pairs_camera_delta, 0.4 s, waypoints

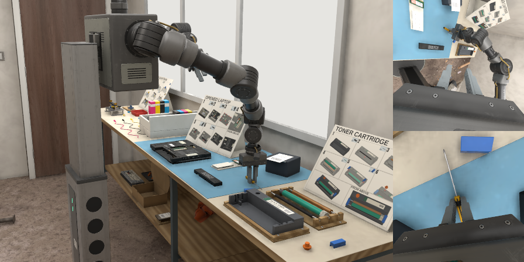R 241 213 1823, 0 97 24, -96 7 -27, 13. L 28 -250 1930, 34 84 -43, 34 -54 -77, 32. Base. Camera 1457, 0 -97 -24

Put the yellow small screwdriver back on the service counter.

R: position x=+0 y=+0 z=+1 grip=+17 | L: position x=+0 y=+0 z=+0 | base forward=+0 left=+0 turn_left=-0.1
